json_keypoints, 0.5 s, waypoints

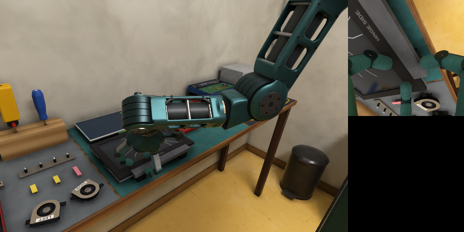R 348 262 864, 23 0 -97, -48 87 -11, 46, tips 0 -31 137, 27 16 137, -27 16 137. Base. Camera -53 534 1269, 64 -62 -45, -67 -74 6
{"arm": {"points": [321.2, 262.4, 981.0, 364.1, 233.4, 867.9, 332.8, 290.7, 860.4], "thumb": [0.0, -30.9, 136.5], "index": [27.1, 15.6, 136.8], "middle": [-27.1, 15.6, 136.8]}, "base": [0.0, 0.0, 0.000]}

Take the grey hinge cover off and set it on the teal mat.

{"arm": {"points": [321.0, 261.8, 966.0, 363.2, 232.8, 852.7, 332.0, 290.0, 845.3], "thumb": [0.0, -31.4, 136.9], "index": [27.4, 15.7, 136.9], "middle": [-27.4, 15.6, 136.9]}}
